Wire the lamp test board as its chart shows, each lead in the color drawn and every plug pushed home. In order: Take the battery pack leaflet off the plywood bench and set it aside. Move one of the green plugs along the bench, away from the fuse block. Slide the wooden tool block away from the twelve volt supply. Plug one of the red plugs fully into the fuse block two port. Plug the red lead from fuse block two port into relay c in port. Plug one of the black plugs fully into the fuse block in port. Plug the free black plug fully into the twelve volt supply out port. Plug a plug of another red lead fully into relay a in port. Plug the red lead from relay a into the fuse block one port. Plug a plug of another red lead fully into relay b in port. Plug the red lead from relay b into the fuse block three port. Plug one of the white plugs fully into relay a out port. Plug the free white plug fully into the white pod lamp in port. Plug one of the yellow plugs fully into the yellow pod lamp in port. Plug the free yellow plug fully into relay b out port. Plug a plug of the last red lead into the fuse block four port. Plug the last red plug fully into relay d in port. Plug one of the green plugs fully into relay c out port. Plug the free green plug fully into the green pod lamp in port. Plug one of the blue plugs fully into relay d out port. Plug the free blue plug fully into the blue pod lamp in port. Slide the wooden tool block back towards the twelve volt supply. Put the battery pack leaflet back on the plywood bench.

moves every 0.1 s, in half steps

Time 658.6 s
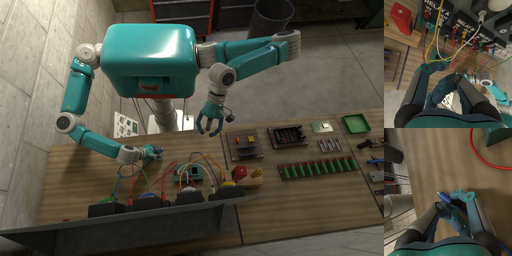C566 R460748326551580532432560458000t500522580i515500623m500493599r485500623e369698342 L516668319482580443476440424000t500478580i515500623m500507598r485500623e587632388

R499498501
R499496501
Ri501500501r499500501
hold
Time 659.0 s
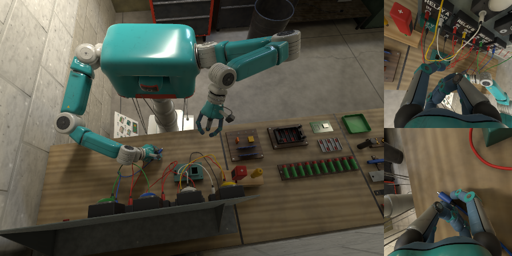C566 R460748326551580532432560458000t500522580i515500623m500493598r485500623e369698342 L516668319482580443476440424000t500478580i515500623m500508598r485500623e587632388

hold
hold
Ri502500500r510500498
Ri490500499r517500492
Ri484500493r518500491
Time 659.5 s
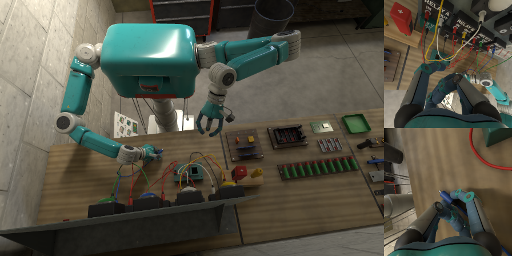C566 R460748326551580532432560458000t500522580i515500624m500493598r492500622e369698342 L516668319482580443476440424000t500478580i515500623m500507598r485500623e587632388

Ri482500490r518500488
Rr518500488
Ri484500490
hold
